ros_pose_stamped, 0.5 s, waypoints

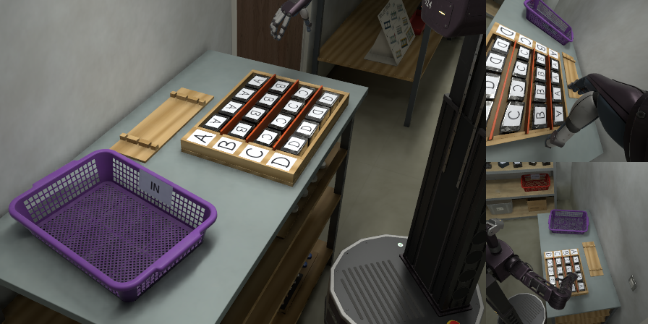R 336 -357 219, 0 0 -100, 97 25 0, 81, tips 12 -16 100, 17 92 103, 3 94 103, -11 95 99, -23 93 82. Base. Camera 865 1093 924, -20 -77 -61, -97 25 1
pose: {position: {x: 0.3357, y: -0.3570, z: 0.2195}, orientation: {x: 0.612, y: 0.791, z: 0.001, w: 0.002}}
gripper: {position: 0.0806}
thumb: {thumb_x: 0.0124, thumb_y: -0.0156, thumb_z: 0.1004}
index: {index_x: 0.0174, index_y: 0.0919, index_z: 0.1031}
middle: {middle_x: 0.0030, middle_y: 0.0942, middle_z: 0.1029}
ring: {ring_x: -0.0106, ring_y: 0.0948, ring_z: 0.0993}
little: {little_x: -0.0235, little_y: 0.0926, little_z: 0.0823}
base: {forward: 0.0000, left: 0.0000, turn_left: 0.000}

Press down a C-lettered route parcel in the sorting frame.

finished: true
